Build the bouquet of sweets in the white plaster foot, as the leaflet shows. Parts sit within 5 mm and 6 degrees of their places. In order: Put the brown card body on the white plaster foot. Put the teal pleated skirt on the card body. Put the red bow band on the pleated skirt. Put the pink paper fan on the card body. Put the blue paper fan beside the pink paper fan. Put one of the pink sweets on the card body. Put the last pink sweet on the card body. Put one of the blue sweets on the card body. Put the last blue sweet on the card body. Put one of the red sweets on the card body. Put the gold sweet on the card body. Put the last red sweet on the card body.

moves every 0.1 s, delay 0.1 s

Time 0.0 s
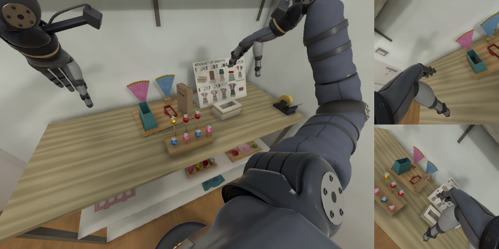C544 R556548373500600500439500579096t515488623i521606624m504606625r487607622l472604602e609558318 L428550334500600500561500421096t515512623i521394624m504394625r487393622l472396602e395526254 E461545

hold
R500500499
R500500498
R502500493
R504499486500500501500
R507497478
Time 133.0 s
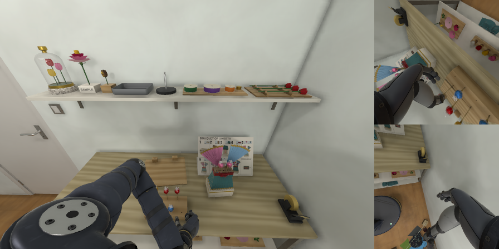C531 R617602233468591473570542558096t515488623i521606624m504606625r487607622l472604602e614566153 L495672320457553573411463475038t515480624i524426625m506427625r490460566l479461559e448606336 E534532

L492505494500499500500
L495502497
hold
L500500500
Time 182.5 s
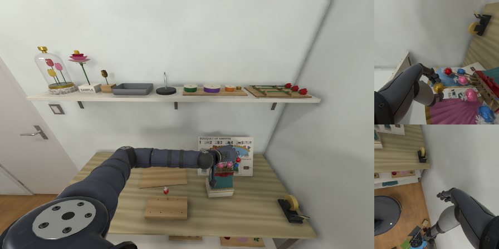C531 R617602233468591473570542558096t515488623i521606624m504606625r487607622l472604602e614566153 L557624374525560576404525512026t515474624i524434625m506431625r490458556l478458551e441594342 E534532

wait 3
L500501500
L500503500
L499506500
L499508499
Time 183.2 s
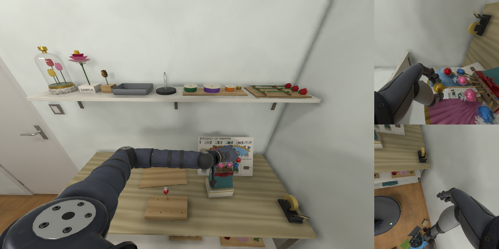C531 R617602233468591473570542558096t515488623i521606624m504606625r487607622l472604602e614566153 L557625374525560577404525512026t515474624i524434625m506431625r490458556l478458551e442594341 E534532

L499510499
L499510498501501499500
L498509498
L498507499501500499500
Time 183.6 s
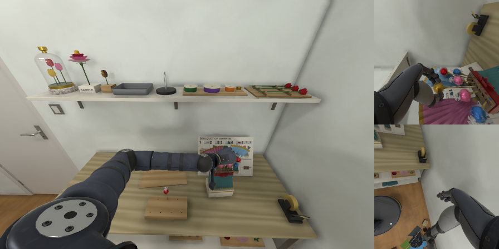C531 R617602233468591473570542558096t515488623i521606624m504606625r487607622l472604602e614566153 L556629373525559577404525512026t515474624i524434625m506431625r490458556l478458551e441597340 E534532

L499504499
L500503499501500499500
hold
hold
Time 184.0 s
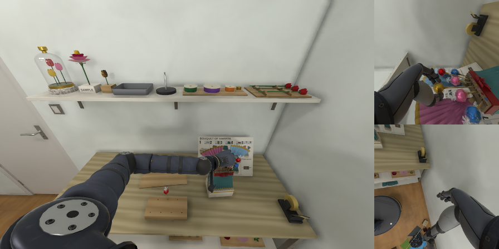C531 R617602233468591473570542558096t515488623i521606624m504606625r487607622l472604602e614566153 L556631373526558577404526513026t514474624i524434625m506431625r490458556l478458551e441599339 E534532

hold
Lt500490498i499505499m500505499
Lt501500500i500501500m500501500
Lt500502500i500498500m500499500
Lt500502500i500497500m500497500
Lt500502500
Lt500501500
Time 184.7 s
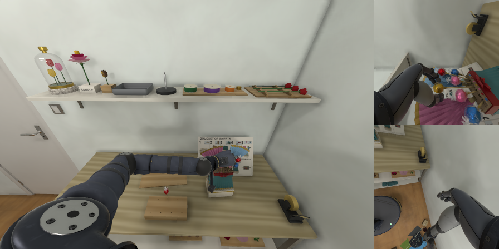C531 R617602233468591473570542558096t515488623i521606624m504606625r487607622l472604602e614566153 L556631373526557578404526513031t514476624i524432625m506429625r490458556l478458551e441599339 E534532

Lt500501500i500498500r500501502l500501501
Lt501501500i500498500m500501500r500502506l501503503
Li500498500r500501505l500501504
Ll501501503
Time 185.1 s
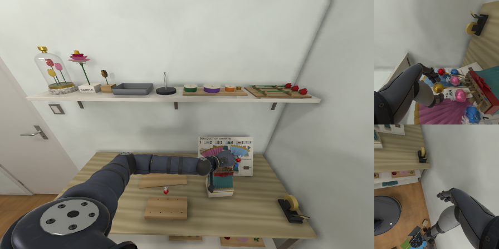C531 R617602233468591473570542558096t515488623i521606624m504606625r487607622l472604602e614566153 L556631373526558577404526513034t514477624i524430625m506427625r490459558l478459552e441599339 E534532

Li500499500r500500502l501501505
Lr500500502
Lr500500502l500500504
L499499499t500502500i500498500m500499500r500500502l500500502
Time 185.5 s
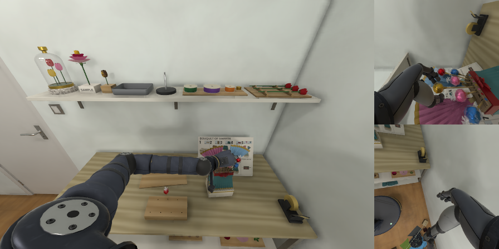C531 R617602233468591473570542558096t515488623i521606624m504606625r487607622l472604602e614566153 L556631373526557577404526513035t515478624i524428625m506428625r490459562l479461557e441599339 E534532

L499498498r500500502
L498496495r500500502
L496493491m500499500
L491491485e491494501
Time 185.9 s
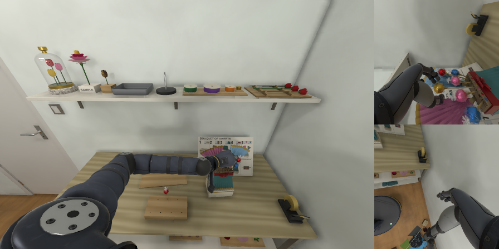C531 R617602233468591473570542558096t515488623i521606624m504606625r487607622l472604602e614566153 L556630372526557577404526513038t515479624i524427625m506427625r490459565l478461559e440599339 E534532

L484491479499500501500
L475494476
L465501476499500502500
L457509479499501503500
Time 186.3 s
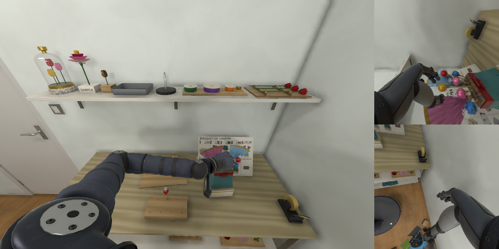C531 R617602233468591473570542558096t515488623i521606624m504606625r487607622l472604602e614566153 L549627364526558577404526513038t515480624i524426625m506427625r490459565l478461559e433597338 E534532

L452515482498501504500
L451519485498501504500
L451522487498500505500
L451524489497500505500
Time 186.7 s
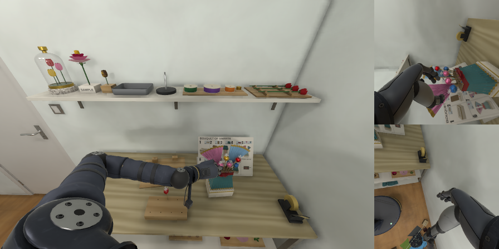C531 R617602233468591473570542558096t515488623i521606624m504606625r487607622l472604602e614566153 L529632356524561576403521514038t515480624i524426625m506427625r490459565l478461559e416592332 E534532

L451525490496501505500
L451525491496501506500
L451526491496500507500
L451526492495500507500
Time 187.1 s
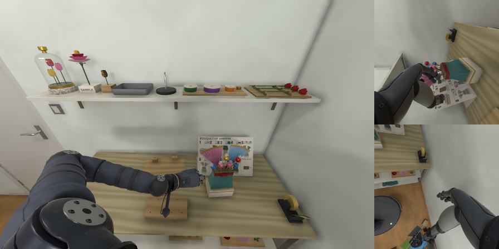C531 R617602233468591473570542558096t515488623i521606624m504606625r487607622l472604602e614566153 L508643352520566572402514514038t515480624i524426625m506427625r490459565l478461559e400582325 E534532

L452527492494501508500
L453526492494501509500
L454525492494501509500
L460522493494501509500
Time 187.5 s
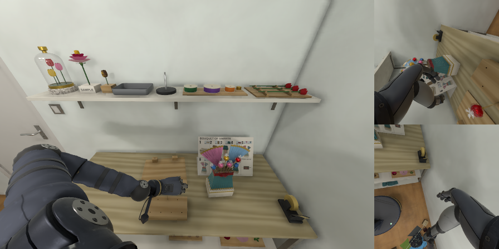C531 R617602233468591473570542558096t515488623i521606624m504606625r487607622l472604602e614566153 L487654349512573567401504514038t515480624i524426625m506427625r490459565l478461559e393571320 E534532

L468517495494500508500
L479511497496500505500
L489506498498500503500
L495503499
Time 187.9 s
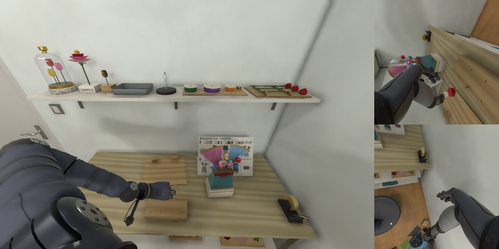C531 R617602233468591473570542558096t515488623i521606624m504606625r487607622l472604602e614566153 L472662346505579561401494515038t515480624i524426625m506427625r490459565l478461559e391564318 E534532

hold
hold
hold
Lt500503500i500497500m500497500
L500502501
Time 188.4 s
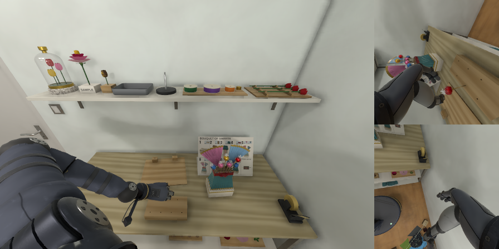C531 R617602233468591473570542558096t515488623i521606624m504606625r487607622l472604602e614566153 L471663346504579561401493515038t515480624i524426625m506426625r490459565l478461559e391564318 E534532

L500507503
L499512506
L499517510
L499519513
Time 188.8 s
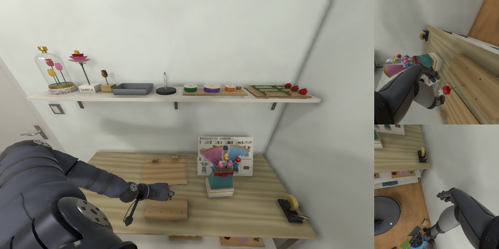C531 R617602233468591473570542558096t515488623i521606624m504606625r487607622l472604602e614566153 L471666348504579561401493515044t515482624i524424625m506424625r490459565l478461559e391566318 E534532

L500519514
L500516512
L500512509
L500508506
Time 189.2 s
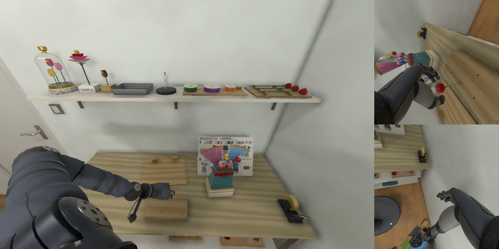C531 R617602233468591473570542558096t515488623i521606624m504606625r487607622l472604602e614566153 L471674353504579561401493515044t515482624i524424625m506424625r490459565l478461559e393573319 E534532

L500504503
L500502501
hold
L500500500
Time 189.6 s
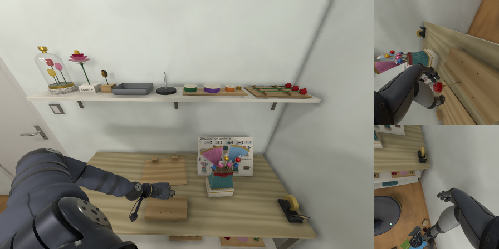C531 R617602233468591473570542558096t515488623i521606624m504606625r487607622l472604602e614566153 L471676355504579561401493515044t515482624i524424625m506424625r490459565l478461559e394575319 E534532

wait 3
Lt500495500i500504500m500504500
Lt500494500i500505500m500505500
Li500505500m500505500
Lt500496500i500505500m500505500
Lt500496500i500505500m500505500
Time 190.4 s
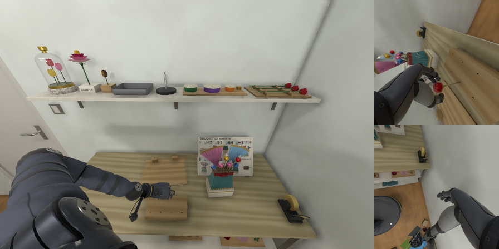C531 R617602233468591473570542558096t515488623i521606624m504606625r487607622l472604602e614566153 L471676355504579561401493515034t515477624i524428625m506428625r490459565l478461559e394575319 E534532

Li500505500m500501500
Lt500496500i500505500m500499499
Lt501500500i500501500m500502499
Lt501492498i499503499m500507498r500500499l500500499
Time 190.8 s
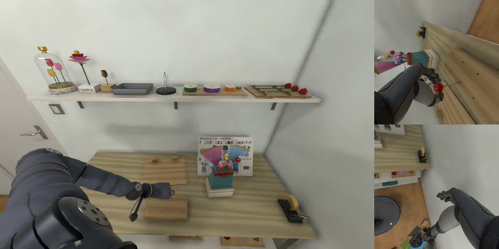C531 R617602233468591473570542558096t515488623i521606624m504606625r487607622l472604602e614566153 L471676355504579561401493515028t515474624i524433626m506429626r490459565l478461559e394575319 E534532

Lt501486496i499507498m500509498r500500497l501500497
Lt501486496i499507498
L500499500i499508498m500509498r500500497l501499497
L499497500t501487496r500500497l501499497
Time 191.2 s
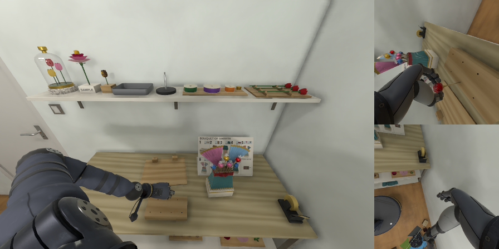C531 R617602233468591473570542558096t515488623i521606624m504606625r487607622l472604602e614566153 L471676355504579561401493515025t515472624i524434625m506431625r490459563l479461557e394575319 E534532

L499491500
L500485500r500499497l500500498
L500478500t500485496m499509497l500500498
L500473499r500499497l500500498
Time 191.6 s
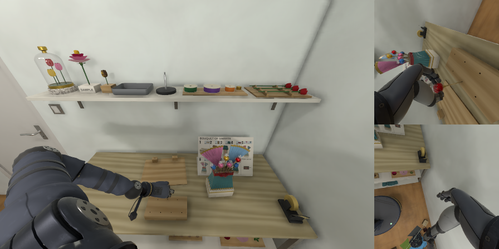C531 R617602233468591473570542558096t515488623i521606624m504606625r487607622l472604602e614566153 L471672355504579561401493515024t516473624i524435625m507432626r490459560l479460554e393573319 E534532

L504469500500500498500l500499498
L509467500499500496500t500485496r500499498
L517466501497499493500
L526465503497498490500
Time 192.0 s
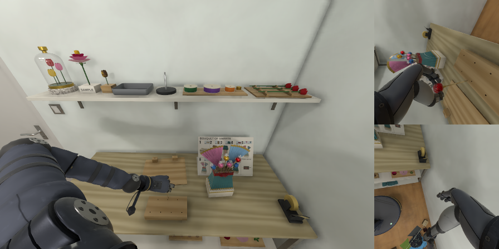C531 R617602233468591473570542558096t515488623i521606624m504606625r487607622l472604602e614566153 L473660355506579560401496515024t515472624i524435625m506432626r490458557l478459552e391564318 E534532

L533466503497498489500t500485496i499506498r500499499l500499499
L538467503497498489500
L541469503497498490500
L543470504498498491500
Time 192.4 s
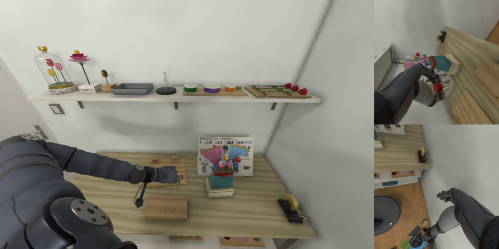C531 R617602233468591473570542558096t515488623i521606624m504606625r487607622l472604602e614566153 L486645355516581557401511512024t515473624i524435625m506432626r490457556l478458551e391562318 E534532

L544472505499498492500
L545473506500498493500e518523517
L545475508501498495500
L546477510501498496500
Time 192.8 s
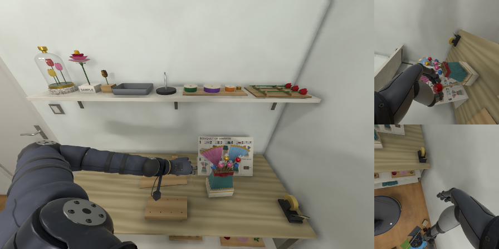C531 R617602233468591473570542558096t515488623i521606624m504606625r487607622l472604602e614566153 L505633357524580555403523508024t515472624i524435625m506432626r490457556l478458551e396572323 E534532

L544481512501499497500
L542482514503499497500
L537486516504499498500
L531490516503499500500t501483495i499506498m500510496
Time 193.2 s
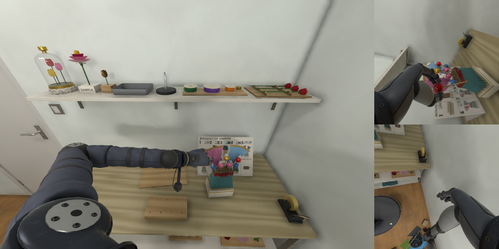C531 R617602233468591473570542558096t515488623i521606624m504606625r487607622l472604602e614566153 L524624362526577558404527507024t515473624i524435625m506432626r490457556l478458551e409582332 E534532

L522494514503499501500t501482495i499507498
L514497511t501481494m500511495
L506499506502500500500
L502499502m500511496
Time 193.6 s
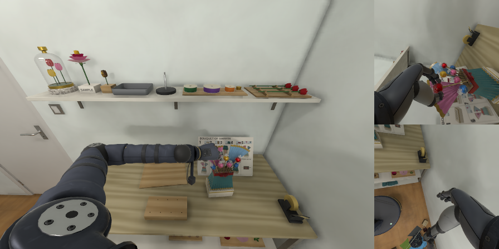C531 R617602233468591473570542558096t515488623i521606624m504606625r487607622l472604602e614566153 L535621368525575561404527507024t515472624i524436625m506432625r490457556l478458551e419586337 E534532

L500499501
hold
hold
hold
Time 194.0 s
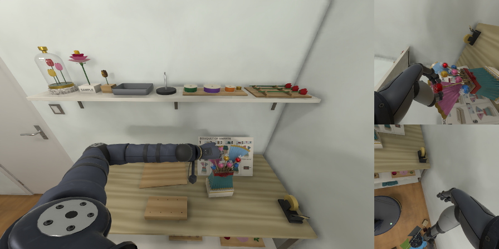C531 R617602233468591473570542558096t515488623i521606624m504606625r487607622l472604602e614566153 L536621368526574562404527507024t515472624i524436625m506432625r490457556l478458551e420586337 E534532

L500501500
L500501501
L501502504
L502503507500501500500
L503506508
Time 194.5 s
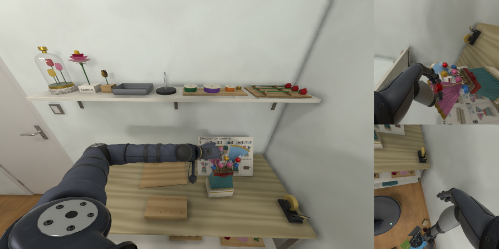C531 R617602233468591473570542558096t515488623i521606624m504606625r487607622l472604602e614566153 L536621369525574562404527507024t515472624i524436625m506432625r490457556l478458551e421586338 E534532

L503508509
L503509506
L504509504
L504510502
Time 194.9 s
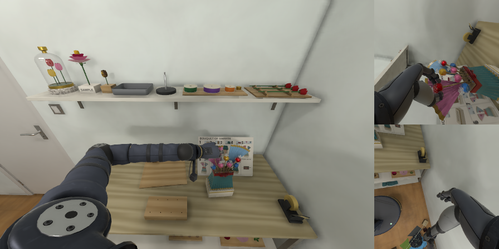C531 R617602233468591473570542558096t515488623i521606624m504606625r487607622l472604602e614566153 L537625372526574561404527508024t515472624i524436625m506432625r490457556l478458551e422587338 E534532

L504511501
L504512499
L504513499
L504512499501500500500
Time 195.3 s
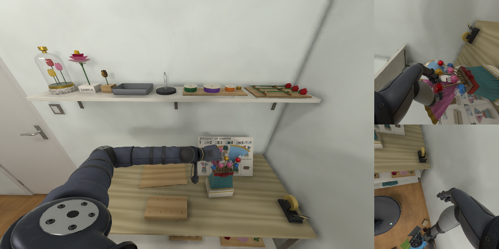C531 R617602233468591473570542558096t515488623i521606624m504606625r487607622l472604602e614566153 L539629373526575561404527508024t515472624i524436625m506432625r490457556l478458551e424590338 E534532

L504510499
L503508499501500500500
L502506499
L501503499501500500500
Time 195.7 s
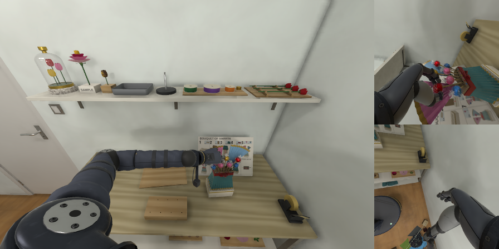C531 R617602233468591473570542558096t515488623i521606624m504606625r487607622l472604602e614566153 L541634373526574562404527508024t515472624i524436625m506432625r490457556l478458551e426594337 E534532

hold
hold
L501501500
hold
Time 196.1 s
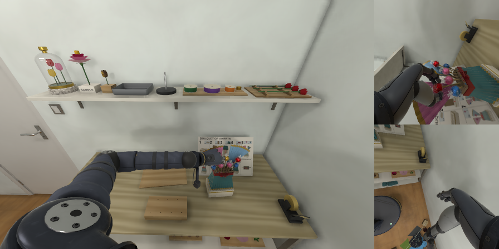C531 R617602233468591473570542558096t515488623i521606624m504606625r487607622l472604602e614566153 L541634372526573563404527509024t514472624i524436625m506432625r490457556l478458551e427595337 E534532

hold
Lt501485497i499505499m500509497
Lt500495499i500502500m500503499
L500500501t500501500i500499500m500499500
Lt500502500i500498500m500498500
